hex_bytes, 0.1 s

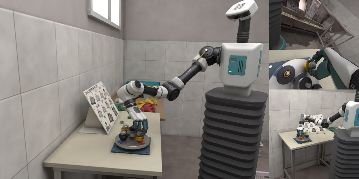R 37 431 1002, -1 100 0, 67 1 -74, 25, tips 15 27 125, 24 67 125, 6 67 126, -10 40 66, -21 39 60. Base. Camera 1379, 0 20 98, 100 -2 0

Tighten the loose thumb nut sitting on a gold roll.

7FF80D8098038049FEE9E8018117FF8008008008007F27FE80080080080C8007FE8008007FD
